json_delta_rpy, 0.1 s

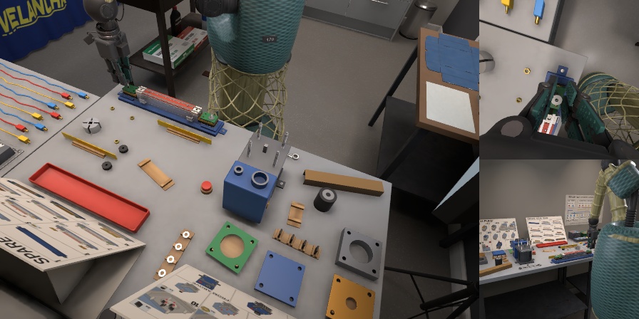R 357 -562 83, 0 0 -100, -82 57 0, 19. Base. Camera 1212 -364 668, -60 18 -78, 19 98 8

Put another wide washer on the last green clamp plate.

{"arm": {"position": {"x": 0.3, "y": 0.2, "z": -1.0}, "grip": 0.00}}
